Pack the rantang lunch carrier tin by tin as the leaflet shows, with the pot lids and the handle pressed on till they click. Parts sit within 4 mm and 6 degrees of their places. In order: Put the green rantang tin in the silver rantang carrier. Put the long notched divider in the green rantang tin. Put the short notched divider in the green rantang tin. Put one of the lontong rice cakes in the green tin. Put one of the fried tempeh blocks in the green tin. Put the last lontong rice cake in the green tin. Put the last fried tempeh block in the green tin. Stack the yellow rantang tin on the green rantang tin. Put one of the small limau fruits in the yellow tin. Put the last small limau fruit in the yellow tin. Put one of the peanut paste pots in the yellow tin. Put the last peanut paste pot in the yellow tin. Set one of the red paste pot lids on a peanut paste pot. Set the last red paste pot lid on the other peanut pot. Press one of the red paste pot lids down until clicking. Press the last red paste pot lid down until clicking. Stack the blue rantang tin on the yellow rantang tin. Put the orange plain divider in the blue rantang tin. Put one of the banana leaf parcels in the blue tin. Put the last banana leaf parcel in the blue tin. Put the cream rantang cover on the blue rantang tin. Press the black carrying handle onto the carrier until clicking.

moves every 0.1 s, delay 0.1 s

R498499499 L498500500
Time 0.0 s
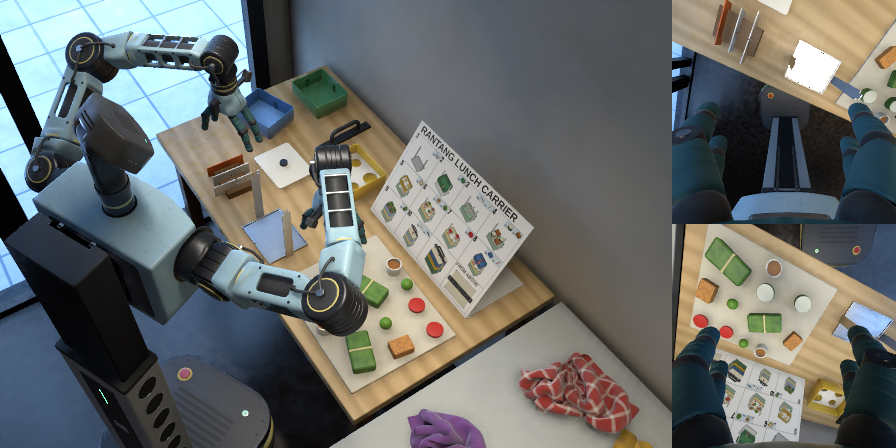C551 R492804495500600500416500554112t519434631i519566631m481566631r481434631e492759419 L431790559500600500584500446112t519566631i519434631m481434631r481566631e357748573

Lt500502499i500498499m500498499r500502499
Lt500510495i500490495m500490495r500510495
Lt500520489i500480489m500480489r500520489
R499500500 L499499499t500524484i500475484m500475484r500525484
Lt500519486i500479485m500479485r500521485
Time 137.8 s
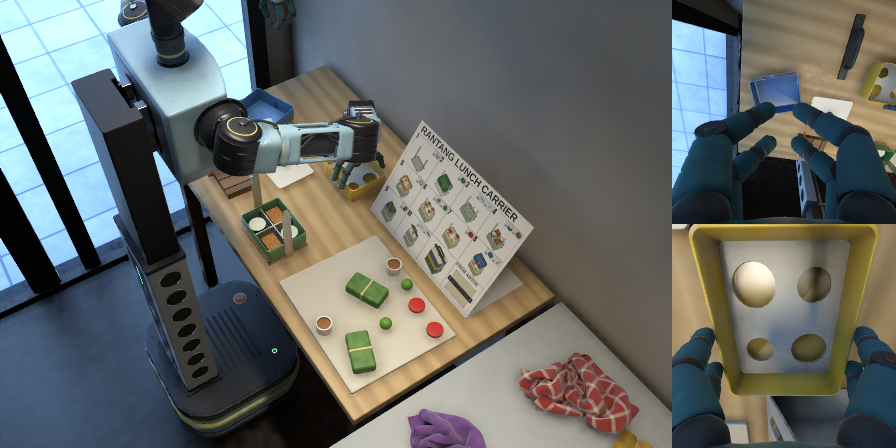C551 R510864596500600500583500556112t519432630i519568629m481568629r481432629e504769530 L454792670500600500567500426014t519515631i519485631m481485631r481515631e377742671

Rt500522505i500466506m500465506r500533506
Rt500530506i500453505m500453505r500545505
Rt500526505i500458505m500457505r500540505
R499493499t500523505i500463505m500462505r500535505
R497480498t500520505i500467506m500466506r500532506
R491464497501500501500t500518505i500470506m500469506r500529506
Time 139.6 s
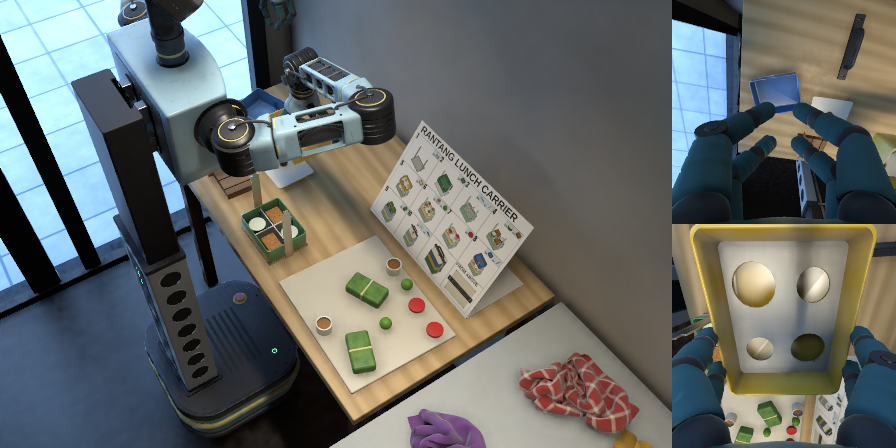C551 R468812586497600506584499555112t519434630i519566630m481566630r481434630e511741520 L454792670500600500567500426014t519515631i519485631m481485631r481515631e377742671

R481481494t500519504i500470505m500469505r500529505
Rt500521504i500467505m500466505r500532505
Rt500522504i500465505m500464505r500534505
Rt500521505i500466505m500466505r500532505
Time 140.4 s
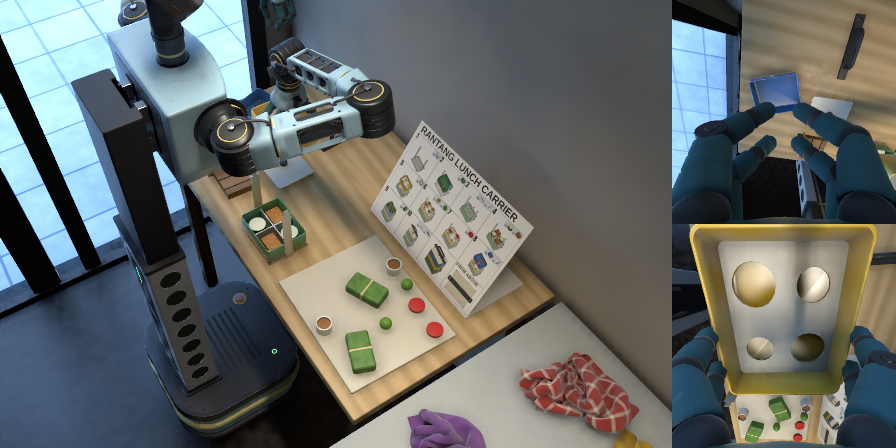C551 R463808584496600506584500555112t519434630i519566630m481566630r481434630e510739518 L454792669500600499567499426014t519515631i519485631m481485631r481515631e376742669

B468469500
Rr500522505 B461462500
B457458500
B457458500
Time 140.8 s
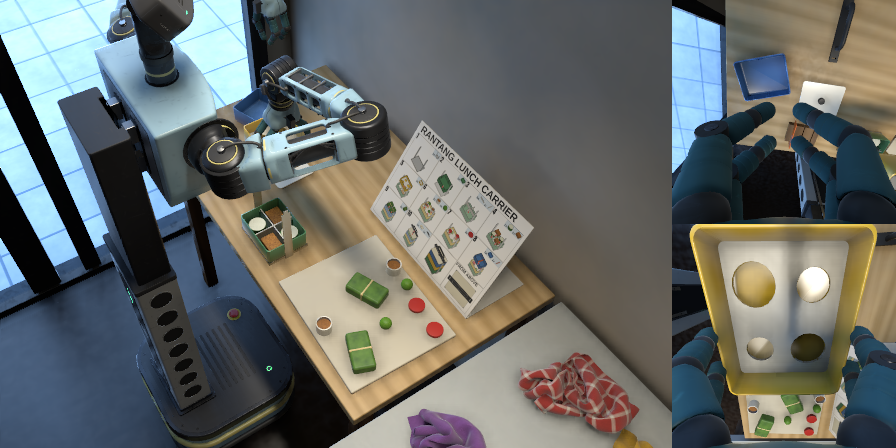C551 R458807561496600507584500555112t519434630i519566630m481566630r481434630e505739497 L449791647501600500567500426014t519515631i519485631m481485631r481515631e372742649

B461462500
B469469500
B479479500
B490490500
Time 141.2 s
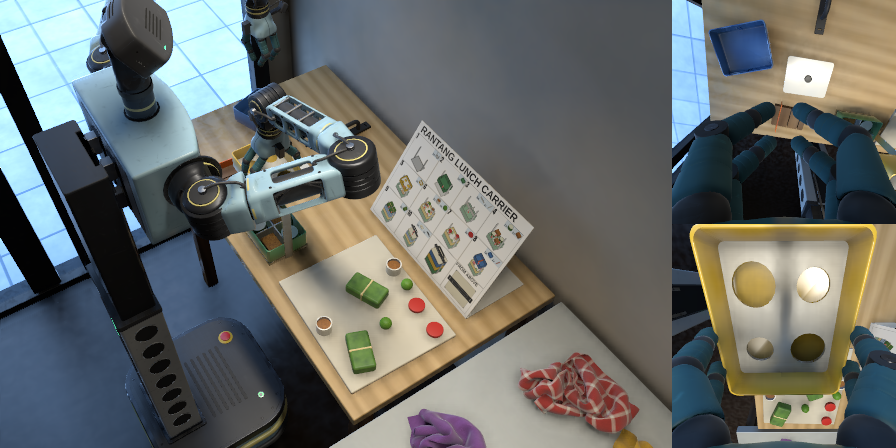C551 R454808543496600507584500555112t519434630i519566630m481566630r481434630e501739479 L445791628500600500567500426014t519515631i519485631m481485631r481515631e368742630

hold
hold
hold
hold
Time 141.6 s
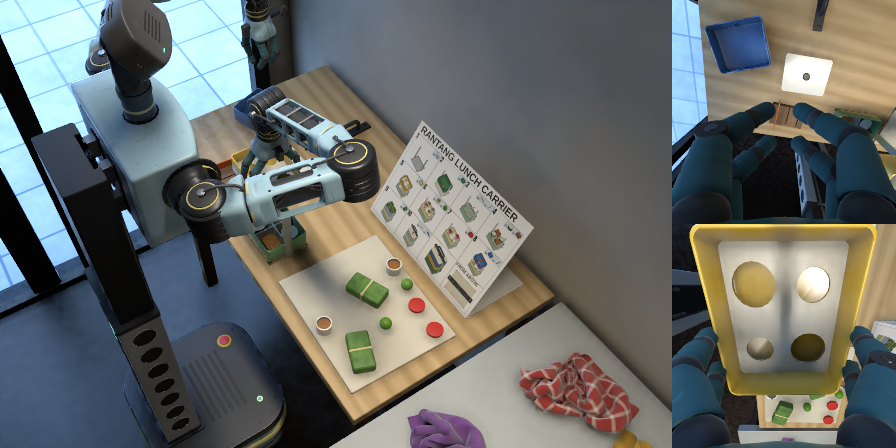C551 R455808544496600506584500555112t519434630i519566630m481566630r481434630e501739479 L445792630500600500567500426014t519515631i519485631m481485631r481515631e368742630

hold
hold
hold
hold
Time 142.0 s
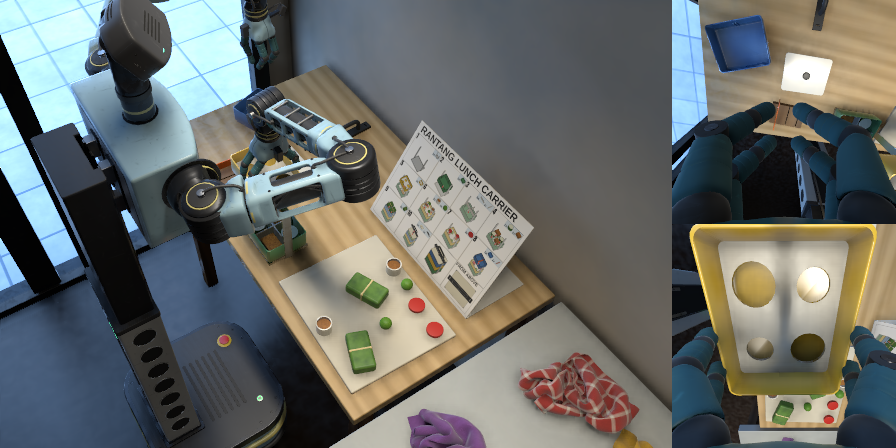C551 R454808543496600507584500555112t519434630i519566630m481566630r481434630e501739479 L444791628500600500567500426014t519515631i519485631m481485631r481515631e368742629

R501506501
R501512501i500477505m500476505
R501517500
R500517499
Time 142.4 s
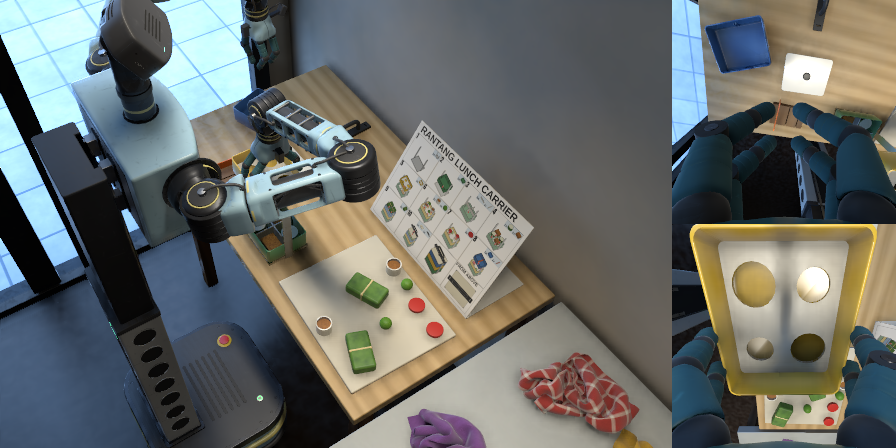C551 R455811544496600506584500555112t519434630i519566630m481566630r481434630e501741479 L444792629500600500567500426014t519515631i519485631m481485631r481515631e368742630

R500512498
hold
R499501499
hold
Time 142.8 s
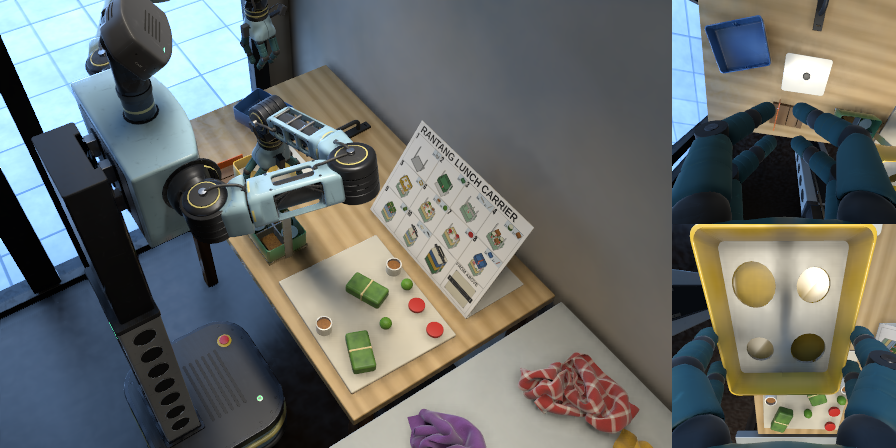C551 R455815544496600507584500555112t519434630i519566630m481566630r481434630e501742480 L444792629500600500567500426014t519515631i519485631m481485631r481515631e368742630

hold
R500499498
R500501498
R500504498
R500506498
R500506498
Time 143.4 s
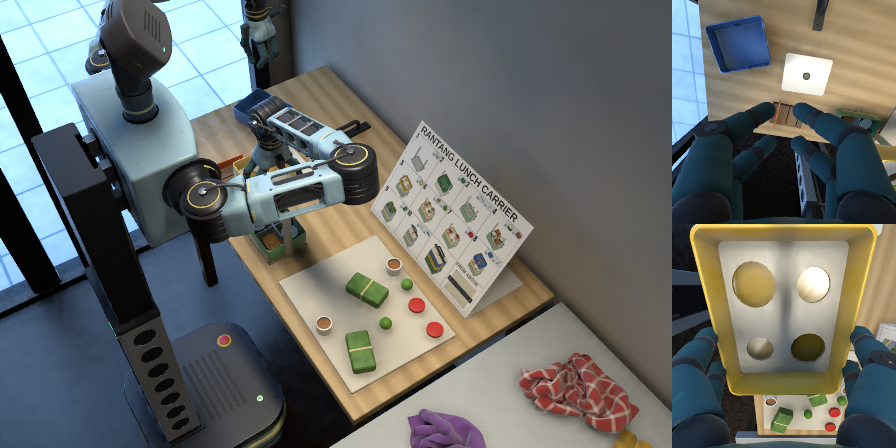C551 R455816544496600507584500555112t519434630i519566630m481566630r481434630e501743480 L444792629500600500567500426014t519515631i519485631m481485631r481515631e368742630

R500506498
R500505497
R500505496
R501504496500500500500
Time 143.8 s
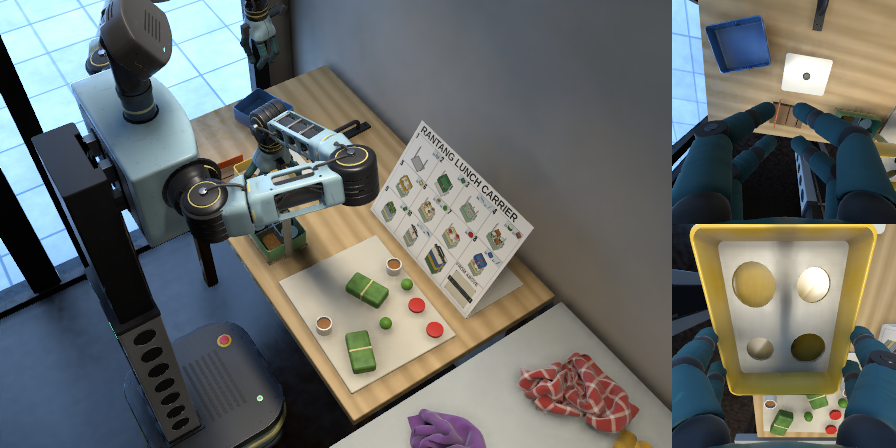C551 R455818543496600507584500555112t519434630i519566630m481566630r481434630e501744480 L444792629500600500567500426014t519515631i519485631m481485631r481515631e368742630

R500505497498500499500r500521505
R499505499496500498500
R498505501495500497500
R497504503496500497500
